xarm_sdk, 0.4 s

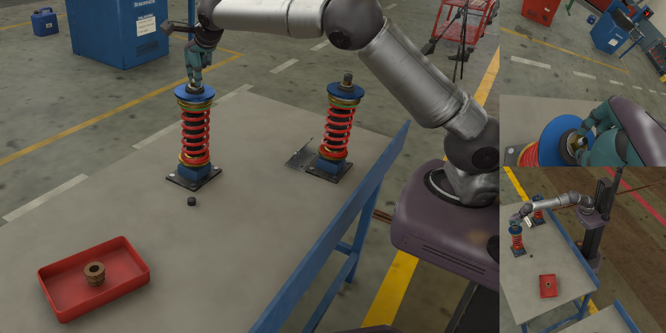R 755 11 1049, 0 0 -100, 81 -58 0, 6, tips 7 32 123, 17 61 125, 7 45 63, -10 43 56, -22 42 51. Base. Camera 66 869 1502, 42 -72 -55, -84 -54 7
arm.set_servo_cartesian([755.2, 11.5, 1048.7, 179.8, -0.1, 54.5])
arm.set_gripper_position(51)
arm.move_thumb(7.3, 32.5, 122.9)
arm.move_index(16.9, 61.0, 125.1)
arm.move_middle(6.6, 45.5, 62.7)
arm.move_ring(-9.9, 43.1, 55.6)
arm.move_little(-21.8, 41.6, 50.7)
base.move(0.0, 0.0, 0.0)

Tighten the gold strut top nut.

arm.set_servo_cartesian([754.1, 10.6, 1048.7, 179.9, 0.0, 42.9])
arm.set_gripper_position(0)
arm.move_thumb(25.2, 70.5, 102.9)
arm.move_index(23.5, 23.6, 104.2)
arm.move_middle(6.6, 45.5, 62.6)
arm.move_ring(-10.2, 42.5, 55.7)
arm.move_little(-21.2, 41.1, 51.1)
